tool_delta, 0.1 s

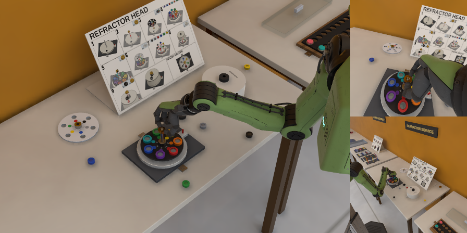R -27 1192 1147, -27 93 -24, -55 5 83, 9, tips 17 30 107, 18 63 107, 6 44 66, -10 41 59. Base. Camera 1286, 1 70 71, 100 -1 0

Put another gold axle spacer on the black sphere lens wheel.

R498500503500500500497t500502499i500496499m500500500r500500500 B500500500
